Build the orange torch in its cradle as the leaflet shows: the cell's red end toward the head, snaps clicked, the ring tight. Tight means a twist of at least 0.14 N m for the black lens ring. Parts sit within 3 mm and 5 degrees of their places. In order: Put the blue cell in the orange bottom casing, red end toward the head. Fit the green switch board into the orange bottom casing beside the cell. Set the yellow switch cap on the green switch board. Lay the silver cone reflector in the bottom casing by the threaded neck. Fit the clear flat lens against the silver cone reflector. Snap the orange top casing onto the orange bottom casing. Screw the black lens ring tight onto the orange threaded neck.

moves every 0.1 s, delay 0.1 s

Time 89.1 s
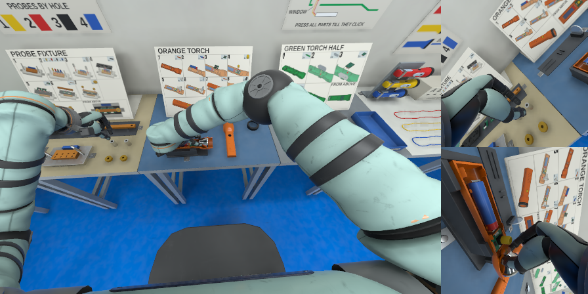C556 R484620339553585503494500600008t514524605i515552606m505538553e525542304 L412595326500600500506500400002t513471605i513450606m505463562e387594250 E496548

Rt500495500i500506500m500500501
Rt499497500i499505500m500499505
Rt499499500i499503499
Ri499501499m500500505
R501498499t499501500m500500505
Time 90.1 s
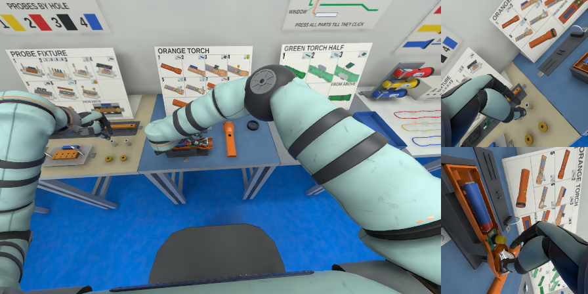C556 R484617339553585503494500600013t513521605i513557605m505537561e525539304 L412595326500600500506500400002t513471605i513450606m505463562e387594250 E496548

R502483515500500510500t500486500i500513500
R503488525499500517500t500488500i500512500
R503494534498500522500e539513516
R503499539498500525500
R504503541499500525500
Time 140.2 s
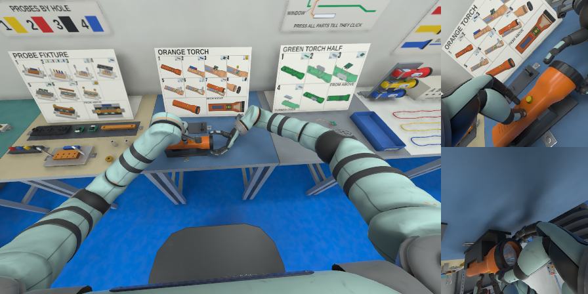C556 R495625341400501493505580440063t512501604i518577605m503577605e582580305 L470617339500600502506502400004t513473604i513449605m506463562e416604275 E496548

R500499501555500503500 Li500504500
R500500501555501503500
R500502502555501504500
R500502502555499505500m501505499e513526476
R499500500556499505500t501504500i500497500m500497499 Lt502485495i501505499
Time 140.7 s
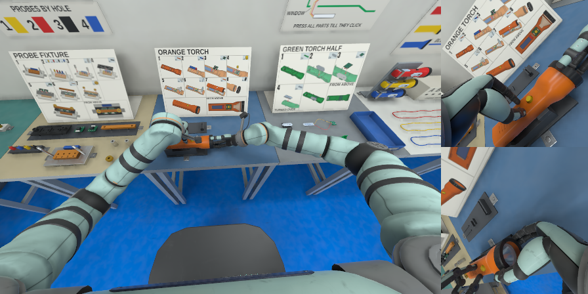C556 R495624342400502494499591540063t512501604i518578605m503575606e598582297 L470617340500600502506502400003t513472604i513449606m506463562e416604275 E496548

R499499500556500505500t501506500i500495500m500495500 Lt502484495
R500500500551500504500i500495500m500495500
R500502500532501503500t500506500i500495500m500495500
Rt500502500i500499500m500499500 Li501505499
R499501501t500508500i500495500m500498500 Lt502484494
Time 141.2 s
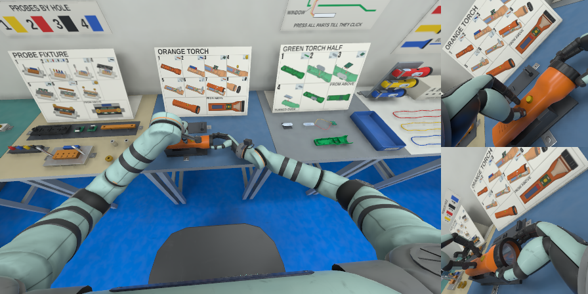C556 R495624341400501493493524597055t513505604i518573605m503572605e596603279 L470616339500600502506502400003t513472605i513449606m506463562e416604275 E496548

Rt500514500i499491500m500496500
Rt500518499i499489500m500495499 L499514500i501505499
Li501506499
R499501502t500518498i500488499m500494499
R499502504
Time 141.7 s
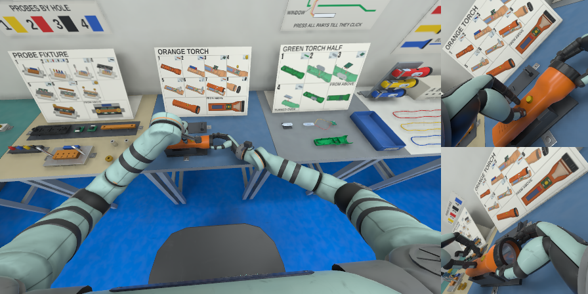C556 R495624341400500493494523597052t514507605i518572606m503571605e596604278 L470616339500600502506502400003t513472605i513449606m506463562e416604275 E496548

R499502504t499518498 Li501506498
hold
hold
hold
R499501503477500498500 Li501507498
R498501503454500496500
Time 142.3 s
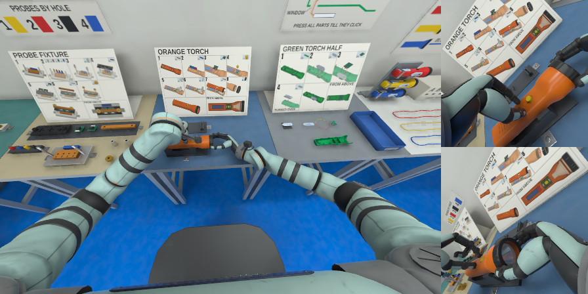C556 R495624342400499493493528596051t514506605i518570605m503569605e596603279 L470617339500600502506502400003t513472605i513449606m506463562e416604275 E496548

R498502502446500496500e507446543 Li501508498
R499502503446500495500i499491499e499452538
R499501503456500495500
R499501502467499497500t503521499i499493500m501498500 Li501509498
R499501502471499498500
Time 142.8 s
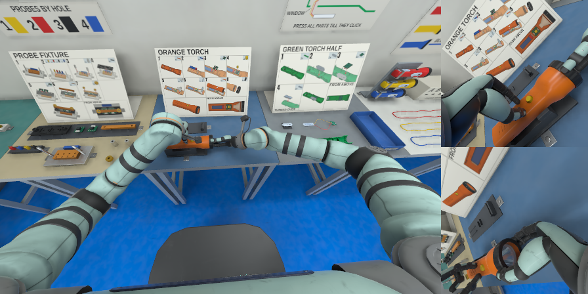C556 R495624342400500494498592538051t510504604i518569605m503569605e598583296 L470617339500600502506502400004t513472605i513449605m506463562e417604275 E496548

R499501502471500498500
R499501502471500498500t506520498
R499502502472500498500
R499501502472500498500t508519498m499495499 Lt502484495i502509498
R499501502472500498500
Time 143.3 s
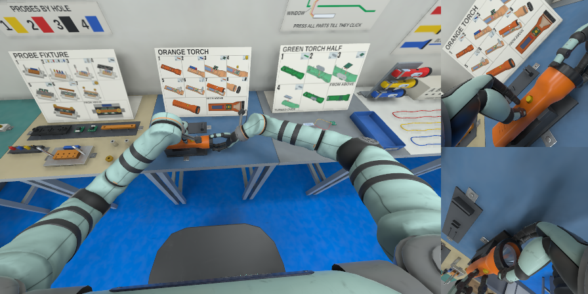C556 R495624342400500494501599487052t508505604i518569606m504570605e592580301 L470617339500600502506502400004t513472605i513449605m506463562e416604275 E496548

R499501502472500498500t510520498 Li502510498
R499501502471500498500
R499501502471500498500t515520499i498492499 L499514500
R499500502501500500500 Lt501486495
Li501511496
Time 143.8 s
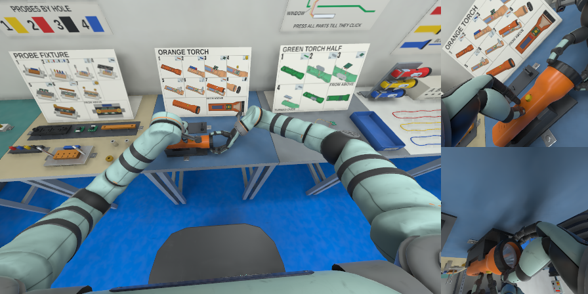C556 R495624342400500493504584446051t504506603i519569606m503571605e582579305 L470616339500600502506502400000t513469604i514450606m506463562e417604275 E496548

Lt501488496
Rt514519498i498490499m500495499
Lt502489496
hold
R499501502500500500500 Lt502490497
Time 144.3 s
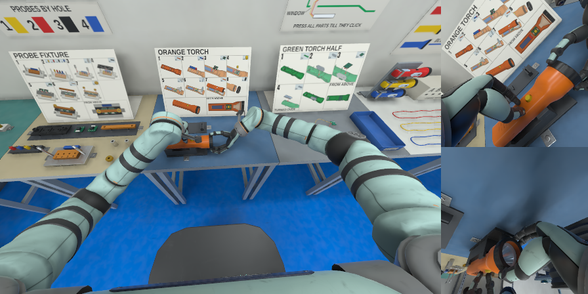C556 R495624342400500493503589455051t508506604i518571605m503571605e585579304 L470617339500600501506501400001t513470604i513451605m506463562e417604276 E496548

Li501508497
hold
hold
Lt502490497
R499500502500500500500 Lt501492498i500502499
